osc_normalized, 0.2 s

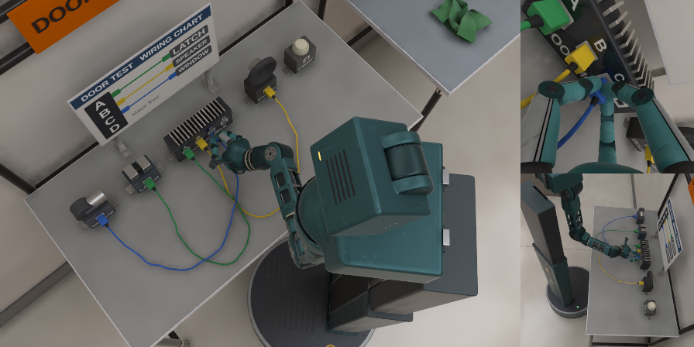R 377 -357 65, 68 -62 -39, -44 -77 46, 8, tips 0 -17 151, 0 0 149, -17 10 151. Base. Camera 168 225 1445, 5 -33 -94, -99 -11 -1

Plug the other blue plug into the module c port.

[0.034, -0.030, -0.009, -0.001, 0.006, -0.007, 0.76, 0.000, 0.000, 0.000, -0.001, 0.006, 0.000, 0.000, 0.000, 0.000, 0.000, 0.000, 0.000]
